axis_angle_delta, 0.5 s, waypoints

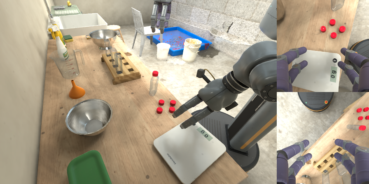R 610 101 271, 0 0 -100, 0 100 0, 71, tips 22 -47 176, 22 43 176, -22 43 176, -22 -43 176. L 384 480 94, 39 -5 -92, -51 -84 -17, 96, tips 22 59 176, 22 -56 176, -22 -56 176, -22 56 176. Camera 454 852 490, 25 -70 -67, -94 -35 2

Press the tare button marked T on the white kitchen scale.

right position: -0.1 0.0 0.0; gripper: 5.7; thumb: 0.0 0.6 -0.1; index: 0.0 -0.2 -0.1; middle: 0.0 -0.2 -0.1; ring: 0.0 0.2 -0.1
left position: 0.5 0.7 -0.7; rotation: 0.44 0.51 0.74 0.1; gripper: 10.0; thumb: 0.0 0.0 0.0; index: 0.0 -0.4 0.0; middle: 0.0 -0.4 0.0; ring: 0.0 0.4 0.0
